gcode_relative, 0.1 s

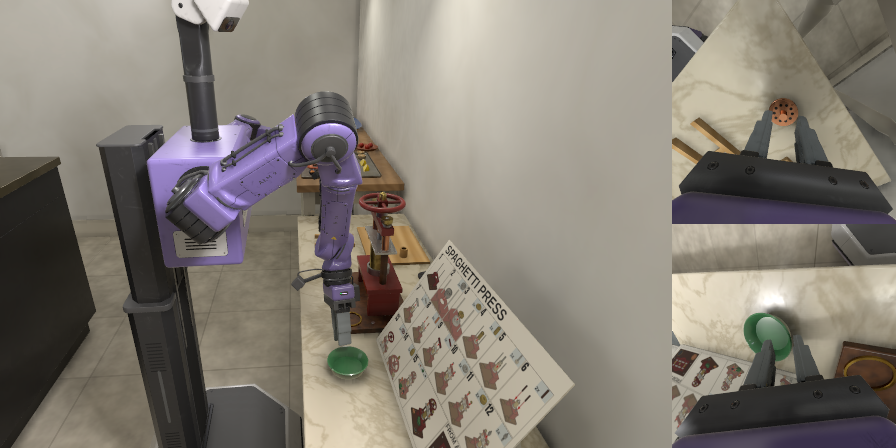R 342 -244 52, 5 -38 -92, -14 91 -39, 28. L 410 486 47, 0 0 -100, 78 63 0, 34. Base. Camera 229 -991 673, 12 90 -41, 99 -12 1

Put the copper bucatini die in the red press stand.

T2 G91 G1 X-0.4 Y-0.1 Z-6.2
